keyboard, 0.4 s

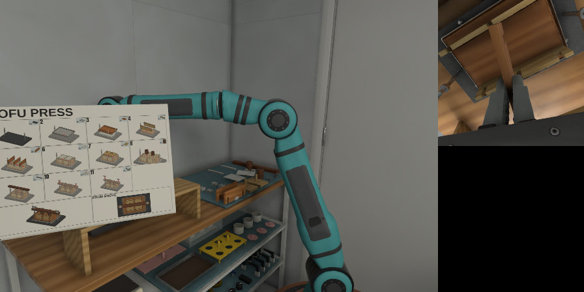R -357 318 984, 1 100 1, 82 -1 57, 7. Base. Camera 489, 0 22 98, 100 -1 0

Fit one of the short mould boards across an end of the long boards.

> a49 f27 s36 q11 x7
